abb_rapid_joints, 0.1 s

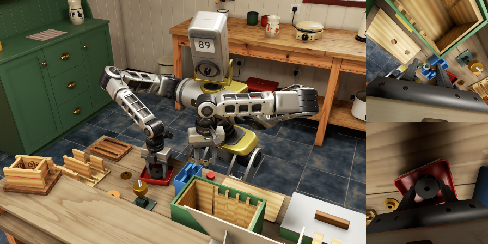R joints 116 20 -117 113 -73 66 -111, 359 -47 823, 0 0 -100, -25 97 0, 58. L joints 144 44 -122 109 -52 88 96, 376 194 1002, 0 0 -100, 68 -74 0, 44. Torso joints 276. Base. Camera 1100 675 1687, -67 -53 -52, -61 79 -2
T_ROB_R: MoveAbsJ [115.5,20.2,-116.8,113.3,-73.1,65.8,-110.8], vmax, fine, tool0;
T_ROB_R: g_MoveTo 58.4;
T_ROB_L: MoveAbsJ [144.3,43.7,-122.2,108.7,-52.3,88.1,95.7], vmax, fine, tool0;
T_ROB_L: g_MoveTo 43.6;
Set_torso [276.1];
Set_base [0.0,0.0,0.0];

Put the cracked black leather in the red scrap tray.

T_ROB_R: MoveAbsJ [115.0,19.9,-117.1,113.3,-73.9,65.3,-110.5], vmax, fine, tool0;
T_ROB_R: g_MoveTo 52.5;
T_ROB_L: g_MoveTo 33.7;
Set_base [0.0,-0.1,0.0];
